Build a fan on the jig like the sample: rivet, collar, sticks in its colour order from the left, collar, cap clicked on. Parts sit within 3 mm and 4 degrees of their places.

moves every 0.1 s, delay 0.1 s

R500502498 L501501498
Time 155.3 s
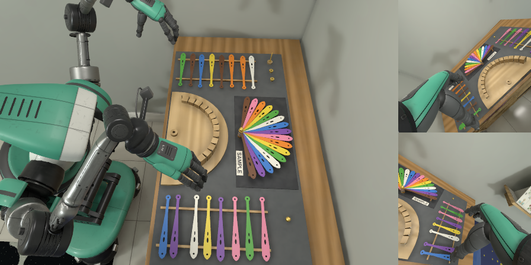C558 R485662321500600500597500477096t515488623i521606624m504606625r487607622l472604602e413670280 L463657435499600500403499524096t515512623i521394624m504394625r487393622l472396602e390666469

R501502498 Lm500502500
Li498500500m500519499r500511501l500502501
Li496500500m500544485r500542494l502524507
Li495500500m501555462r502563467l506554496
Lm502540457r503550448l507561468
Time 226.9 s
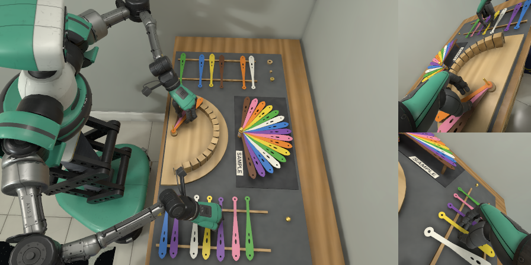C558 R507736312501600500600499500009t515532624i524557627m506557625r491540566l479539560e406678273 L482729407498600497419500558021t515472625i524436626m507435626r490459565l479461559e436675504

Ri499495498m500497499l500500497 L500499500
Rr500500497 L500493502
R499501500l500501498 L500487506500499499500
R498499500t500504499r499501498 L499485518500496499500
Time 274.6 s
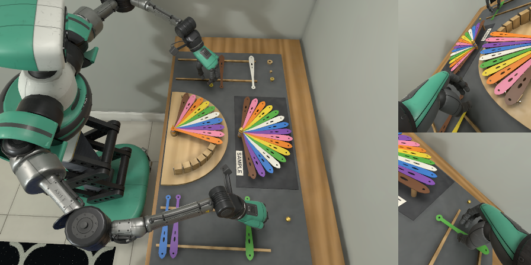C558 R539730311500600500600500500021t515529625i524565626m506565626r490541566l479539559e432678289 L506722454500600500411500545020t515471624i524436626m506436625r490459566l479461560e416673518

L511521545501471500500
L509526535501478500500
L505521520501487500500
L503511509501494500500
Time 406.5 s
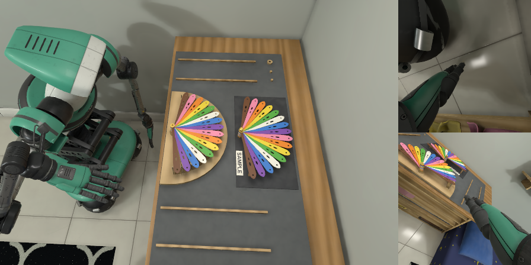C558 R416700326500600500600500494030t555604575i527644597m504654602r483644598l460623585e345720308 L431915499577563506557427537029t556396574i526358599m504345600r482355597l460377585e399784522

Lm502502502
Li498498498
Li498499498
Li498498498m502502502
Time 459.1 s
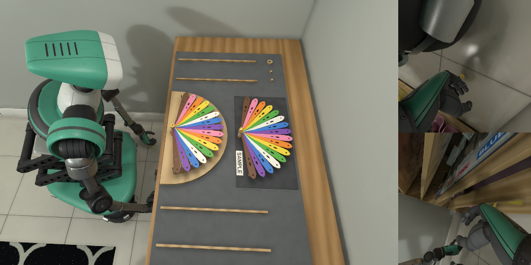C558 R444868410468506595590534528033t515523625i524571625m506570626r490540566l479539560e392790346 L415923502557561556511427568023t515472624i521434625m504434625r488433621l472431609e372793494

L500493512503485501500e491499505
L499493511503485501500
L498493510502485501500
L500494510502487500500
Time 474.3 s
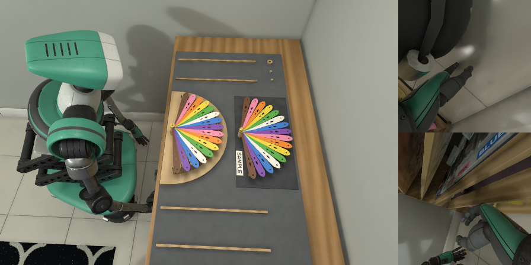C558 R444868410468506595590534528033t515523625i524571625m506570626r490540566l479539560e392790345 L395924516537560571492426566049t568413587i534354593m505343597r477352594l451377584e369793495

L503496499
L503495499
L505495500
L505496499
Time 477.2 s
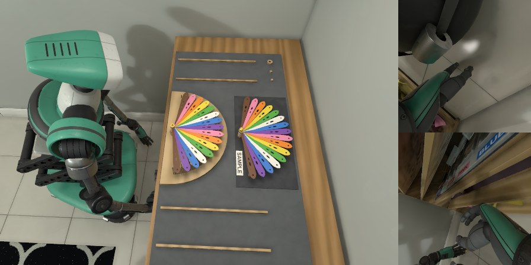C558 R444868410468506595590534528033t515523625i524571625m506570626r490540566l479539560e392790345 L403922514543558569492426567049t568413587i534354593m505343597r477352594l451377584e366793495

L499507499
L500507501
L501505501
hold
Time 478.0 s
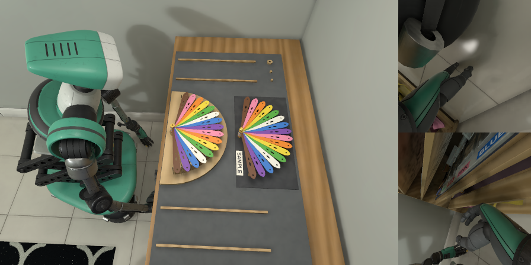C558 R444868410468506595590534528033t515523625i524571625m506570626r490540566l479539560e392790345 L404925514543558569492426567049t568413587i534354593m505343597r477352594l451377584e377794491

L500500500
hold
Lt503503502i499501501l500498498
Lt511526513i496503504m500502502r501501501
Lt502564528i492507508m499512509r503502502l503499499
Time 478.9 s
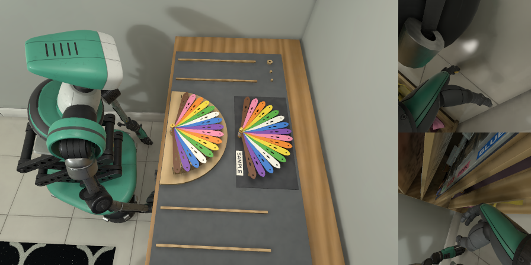C558 R444868410468506595590534528033t515523625i524571625m506570626r490540566l479539560e392790345 L404925514543558569492426567096t535517618i527367605m501366609r485365603l462375583e377794491

Lt489513491i495504502m503502499r501503501l505500500
Li495504502m504504499
Lt498504496i494503501m505504500l502500500
Lm505503500
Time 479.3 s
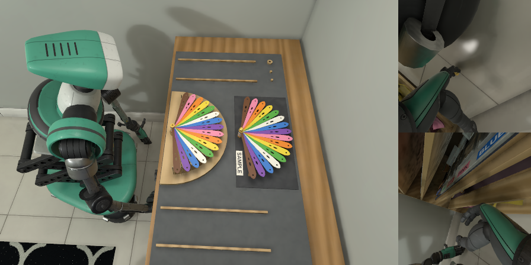C558 R444868410468506595590534528033t515523625i524571625m506570626r490540566l479539560e392790345 L404925514543558569492426567096t515536607i526371608m501370607r487369604l469376584e377794491

Lt500500499i493501500m506501500
hold
Li492499499
Li492499499m507501501
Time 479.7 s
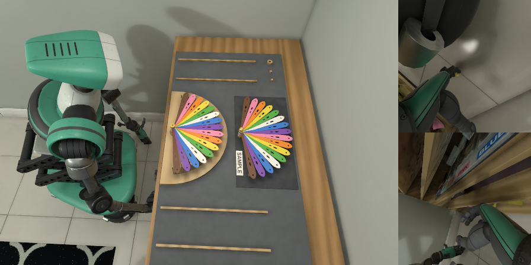C558 R444868410468506595590534528033t515523625i524571625m506570626r490540566l479539560e392790345 L404925514543558569492426567096t515536606i525373608m501371607r487369604l469375584e377794491

Li491498499m508501501
hold
Li490499498m509501501
Li489499498
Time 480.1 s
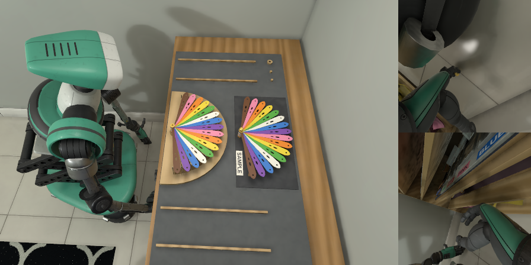C558 R444868410468506595590534528033t515523625i524571625m506570626r490540566l479539560e392790345 L404925514543558569492426567096t515536606i525371608m501370607r487369604l469375584e377794491

Li489499498m509501501
Li489500499
Li500500501m500499500
Li502500501m498499500
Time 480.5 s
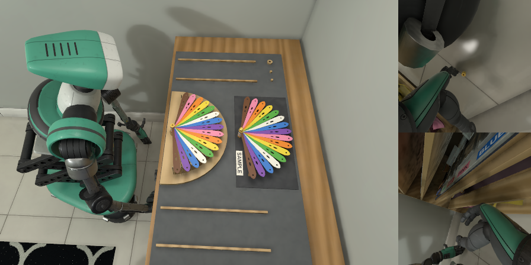C558 R444868410468506595590534528033t515523625i524571625m506570626r490540566l479539560e392790345 L404925514543558569492426567096t515536606i517370606m507370608r487369604l469375584e377794491

Li503501500m498500500
Lm498500500
Li502500500
hold
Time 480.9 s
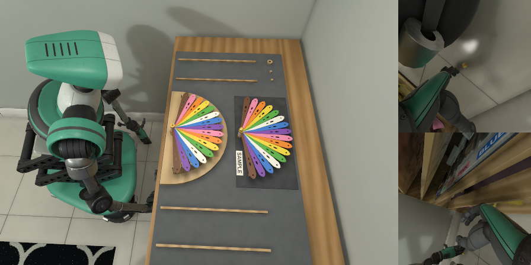C558 R444868410468506595590534528033t515523625i524571625m506570626r490540566l479539560e392790345 L404925514543558569492426567096t515536606i520371607m504370608r487369604l469375584e377794491

hold
hold
hold
hold
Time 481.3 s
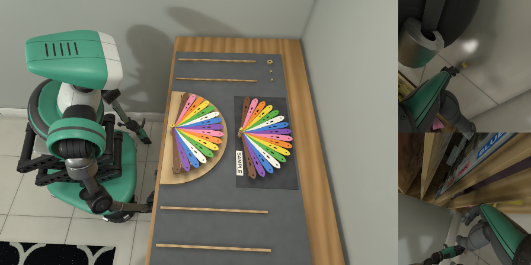C558 R444868410468506595590534528033t515523625i524571625m506570626r490540566l479539560e392790345 L404925514543558569492426567096t515536606i521370607m504370608r487369604l469375584e377794491

hold
hold
hold
hold
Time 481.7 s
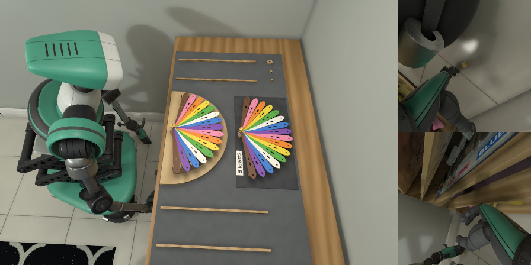C558 R444868410468506595590534528033t515523625i524571625m506570626r490540566l479539560e392790345 L404925514543558569492426567096t515536606i521370607m504370608r487369604l469375584e377794491

hold
hold
L496498499499500501500
L495494502
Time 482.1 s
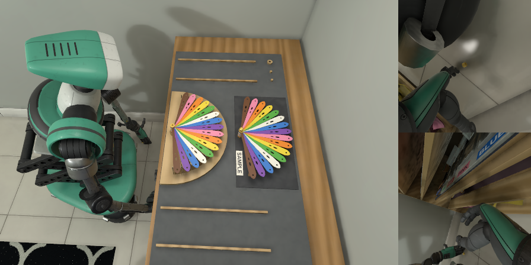C558 R444868410468506595590534528033t515523625i524571625m506570626r490540566l479539560e392790345 L403925514542559569492427568096t515536606i521370607m504370608r487369604l469375584e375794492

L496491506500501500500
L499490507501501499500
L497492506
L494495505
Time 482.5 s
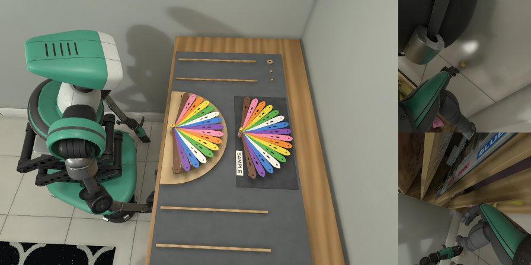C558 R444868410468506595590534528033t515523625i524571625m506570626r490540566l479539560e392790345 L402921516543559569493426567096t515536606i521370607m504370608r487369604l469375584e364792496

L490497506500501500500
L488497507
L489496507500501500500
L492497505
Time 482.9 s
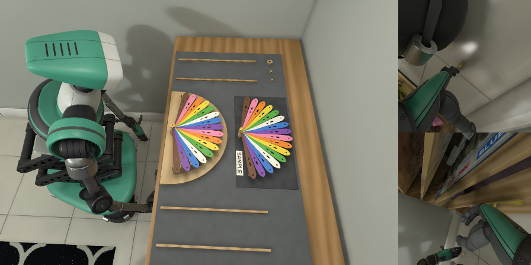C558 R444868411468506595590534528033t515523625i524571625m506570626r490540566l479539560e392790346 L397920519543559568494427568096t515536606i521370607m504370608r487369604l469375584e360791499

L496498503500501499500
hold
L500500500500500500500
hold
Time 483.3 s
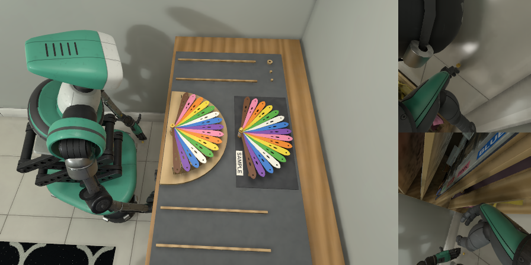C558 R444868411468506595590534528033t515523625i524571625m506570626r490540566l479539560e392790345 L396920519544559568494427568096t515536606i521370607m504370608r487369604l469375584e360790500

hold
hold
Lt516489508i501498499m500498500
Lt548460510i502493496m500494501r499497499l499500500
Lt565427497i504490493m500484498r498496499l497500501
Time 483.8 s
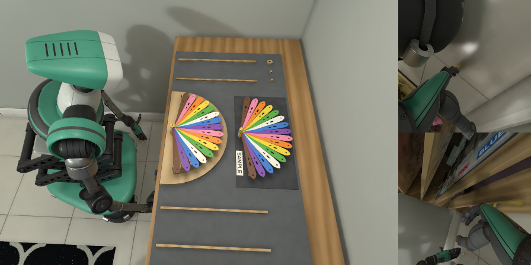C558 R444868410468506595590534528033t515523625i524571625m506570626r490540566l479539560e392790345 L396920519544559568494427568096t525531611i522369606m504368608r487369604l469375584e360790500

Lt548403474i504490492m500480493r496490496l494501501
Lt502402460i503494494m501489496r496491496l492501501
Lt474430468l494502501
Lt472464483m500499500r499497498l497501500
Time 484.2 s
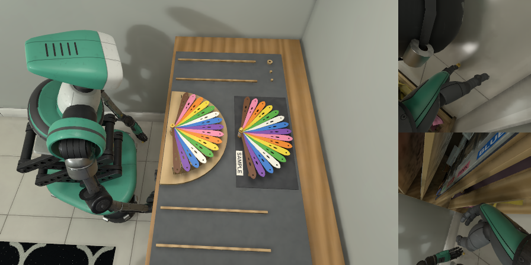C558 R444868410468506595590534528033t515523625i524571625m506570626r490540566l479539560e392790345 L396920519544559568494427568050t580419584i526357598m504349603r483357600l462377586e360790500

Lr500498498l499500499
Lt493496499m500498498
Lt499500500i501499499m500499499
Lt505505504i504498498m501498498r499499499l499500500
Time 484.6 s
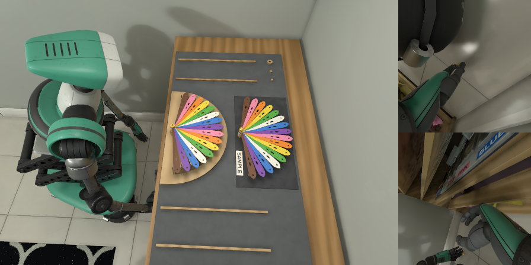C558 R444868410468506595590534528033t515523625i524571625m506570626r490540566l479539560e392790345 L396920519544559568494427568029t557396574i526357597m504347602r483355598l460377585e360790500

Lt505508508i506497497m501497497r497498498l496499499
Lt507510509i506498497m501497496r495498497l493499498
Lt507508506r496498497l492499497
Lt505506504
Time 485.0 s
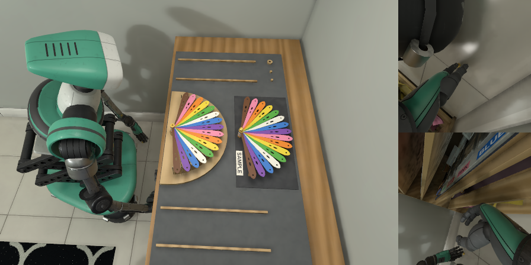C558 R444868410468506595590534528033t515523625i524571625m506570626r490540566l479539560e392790345 L396920519544559568494427568041t563405582i533354594m505344599r479354596l455376583e360790500

Lt503504502r499498497l497500499
Lt503503500
Lt502503502
L499502500
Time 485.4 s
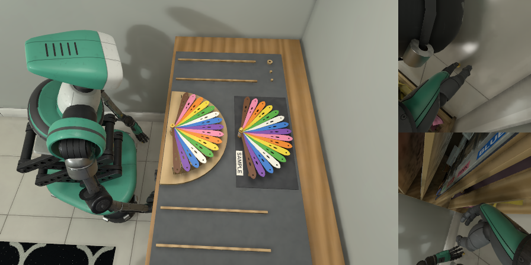C558 R444868410468506595590534528033t515523625i524571625m506570626r490540566l479539560e392790345 L396920519544559568494427568047t568410585i534354593m505343598r478353595l451376582e360790500

L499504501
L500505502
L500504503
hold
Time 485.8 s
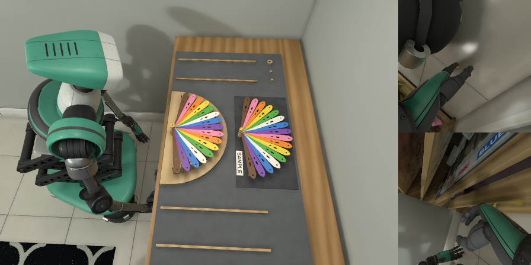C558 R444868411468506595590534528033t515523625i524571625m506570626r490540566l479539560e392790345 L396921520544559568494427568048t569412587i534354593m505343598r478354596l451376582e364791500

hold
L500500500
hold
hold
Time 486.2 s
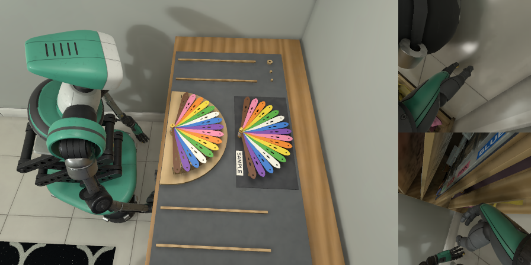C558 R444868410468506595590534528033t515523625i524571625m506570626r490540566l479539560e392790345 L396922520544559568494427568048t569412587i534354593m505343598r477354596l451376582e365791500

hold
hold
Le496501494
hold
Le495501492
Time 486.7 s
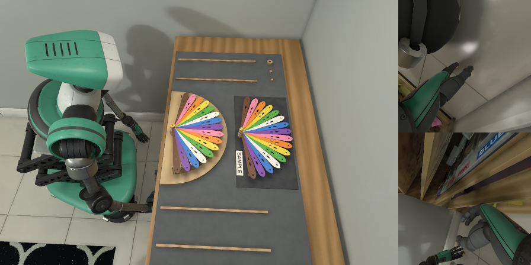C558 R444868410468506595590534528033t515523625i524571625m506570626r490540566l479539560e392790345 L396922520544559568494427568048t569412587i534354593m505343598r477354596l451376582e364792498

hold
Le497501492
hold
L499501500
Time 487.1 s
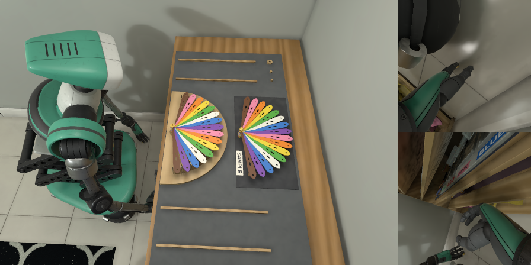C558 R444868410468506595590534528033t515523625i524571625m506570626r490540566l479539560e392790346 L396922520544559568494427568048t569412587i534354593m505343598r477354596l451376582e363792496

L500502500
L500504500
L499505499
L499506499500499500500
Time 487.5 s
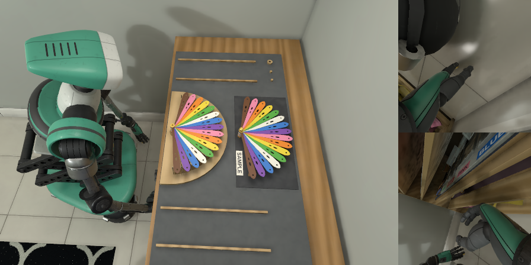C558 R444868411468506595590534528033t515523625i524571625m506570626r490540566l479539560e392790346 L396923520544559568494427568048t569412587i534354593m505343598r477354596l451376582e368793495

L500504500
L502501501500500500500e521502490
Le512501493
hold
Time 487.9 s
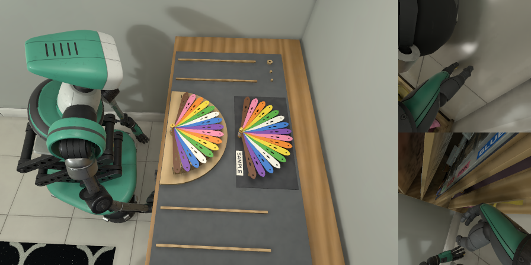C558 R444868411468506595590534528033t515523625i524571625m506570626r490540566l479539560e392790346 L396924520544559568493427568048t569412587i534354593m505343598r477354596l451376582e377794491

hold
hold
hold
hold
L499500499e486499508
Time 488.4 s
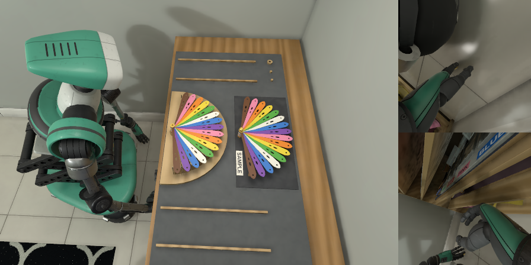C558 R444868410468506595590534528033t515523625i524571625m506570626r490540566l479539560e392790346 L396924520544559568493427568048t569412587i534354593m505343598r477354596l451376582e377794491

L499498499e472497515
L499494500e465495516
L501490501e466494512
L501490501e473494506
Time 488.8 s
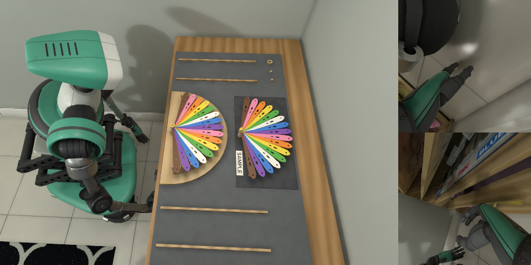C558 R444868410468506595590534528033t515523625i524571625m506570626r490540566l479539560e392790346 L396923520544559568493427568048t569412587i534354593m505343598r477354596l451376582e365792496

L501493502e481496502
L500496500e490499500
hold
L500499500
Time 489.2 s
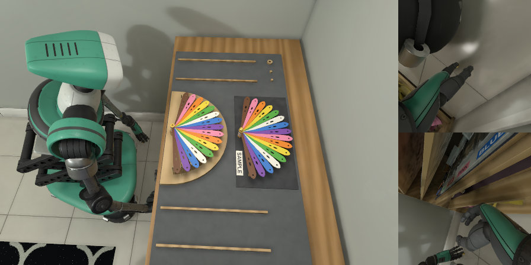C558 R444868411468506595590534528033t515523625i524571625m506570626r490540566l479539560e392790345 L396921520544559568493427568048t569412587i534354593m505343598r477354596l451376582e360791497

hold
hold
B500507500
B500517500
B500521500
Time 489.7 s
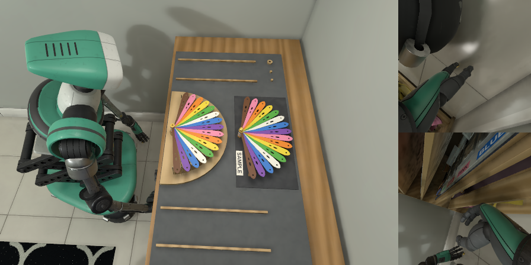C558 R444868412468506595590534528033t515523625i524571625m506570626r490540566l479539560e391790348 L396920522544558568493426567048t569412587i534354593m505343598r477354596l451376582e360791499

B500514500
hold
hold
hold
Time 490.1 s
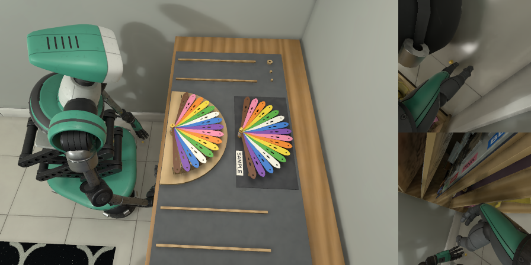C558 R443868417468506595590534528033t515523625i524571625m506570626r490540566l479539560e391790352 L395921527544559568493427568048t569412587i534354593m505343598r477354596l451376582e359791503

hold
hold
hold
L500500498
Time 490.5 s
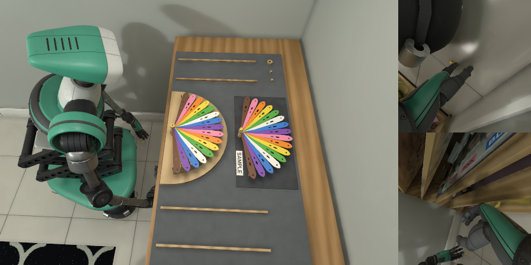C558 R443868417468506595590534528033t515523625i524571625m506570626r490540566l479539560e391790352 L395921527544559568493427568048t569412587i534354593m505343598r477354596l451376582e359791503

L500500496
L501501493
L501502491
L502502489500501499500
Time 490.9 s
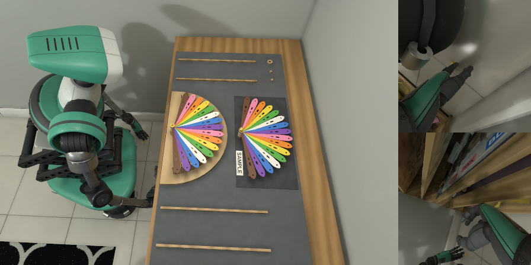C558 R443868417468506595590534528033t515523625i524571625m506570626r490540566l479539560e391790352 L396921524544559568493427568048t569412587i534354593m505343598r477354596l451376582e359792501

L501502489
L500501491
L500500494
L500500498
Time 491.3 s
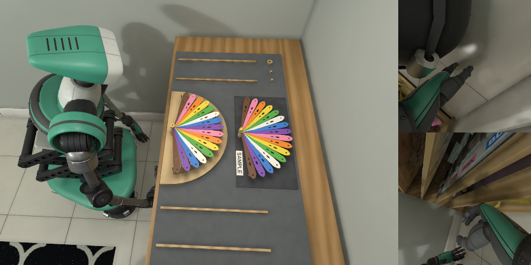C558 R443868417468506595590534528033t515523625i524571625m506570626r490540566l479539560e391790352 L396922520545558568493427568048t569412587i534354593m505343598r477354596l451376582e360792499

hold
hold
hold
L500501500
L500502500
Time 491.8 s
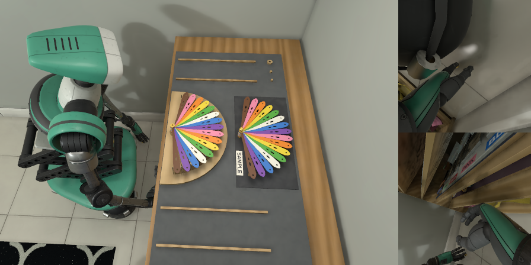C558 R443868417468506595590534528033t515523625i524571625m506570626r490540566l479539560e391790352 L396922520545558568493427568048t569412587i534354593m505343598r477354596l451376582e361792499

L500503500
L501505500
L500506499
L501505500
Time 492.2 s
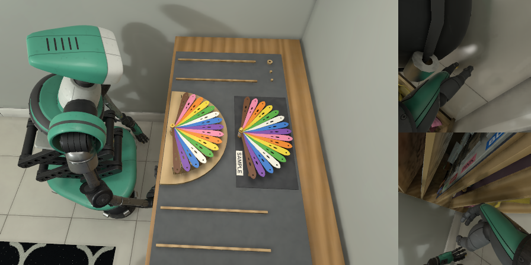C558 R443868417468506595590534528033t515523625i524571625m506570626r490540566l479539560e391790352 L396923520545558568493427568048t569412587i534354593m505343598r477354596l451376582e367793499

L499504500
L501502501e525503488
L501501501e518502491
Le508501496
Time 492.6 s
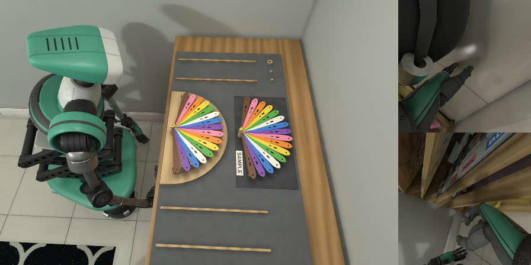C558 R443868417468506595590534528033t515523625i524571625m506570626r490540566l479539560e391790352 L396925520545558568493427568048t569412587i534354593m505343598r477354596l451376582e375794495

hold
hold
hold
hold
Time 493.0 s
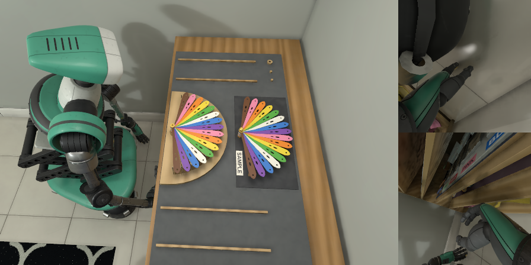C558 R443868417468506595590534528033t515523625i524571625m506570626r490540566l479539560e391790352 L396925520545558568493427568048t569412587i534354593m505343598r477354596l451376582e376794495

Lt508511505i498502503m500501501
Lt509545522i494507508m500506506r501501501l501500500
Lt489581531i490512512m499516510r505503503l506499501
Lt452601518i490513510m499521508r508512508l510499501
